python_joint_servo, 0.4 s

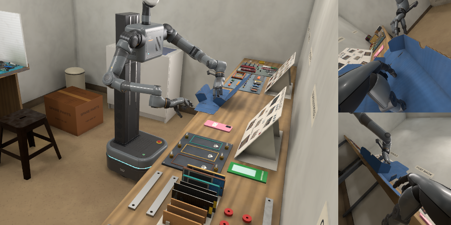R joints -7 37 2 103 106 -43 -77, 547 -260 817, 53 43 -74, 47 58 67, 55, tips 17 -3 124, 28 94 125, 6 44 75, -13 40 67. L joints 48 34 -50 86 68 -55 -35, 641 26 840, 21 3 -98, -21 98 -2, 43, tips 18 -6 124, 27 -88 124, 6 -44 73, -13 -41 65. Torso joints 631. Base. Camera 1229 -1763 1574, -43 80 -43, 86 50 7
right.servo_j([-0.125, 0.647, 0.036, 1.800, 1.844, -0.754, -1.339])
right.gripper.move(0.055)
right.move_thumb(0.017, -0.003, 0.124)
right.move_index(0.028, 0.094, 0.125)
right.move_middle(0.006, 0.044, 0.075)
right.move_ring(-0.013, 0.040, 0.067)
left.servo_j([0.845, 0.592, -0.865, 1.493, 1.191, -0.967, -0.616])
left.gripper.move(0.043)
left.move_thumb(0.018, -0.006, 0.124)
left.move_index(0.027, -0.088, 0.124)
left.move_middle(0.006, -0.044, 0.073)
left.move_ring(-0.013, -0.041, 0.065)
torso.move(0.631)
base.move(0.000, 0.000, 0.000)

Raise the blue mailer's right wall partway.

right.servo_j([-0.136, 0.348, 0.171, 1.597, 2.024, -0.838, -1.808])
right.move_middle(0.006, 0.044, 0.076)
right.move_ring(-0.013, 0.040, 0.066)
left.servo_j([0.845, 0.579, -0.878, 1.455, 1.187, -0.959, -0.633])
left.gripper.move(0.044)
left.move_thumb(0.017, -0.005, 0.124)
left.move_index(0.027, -0.088, 0.125)
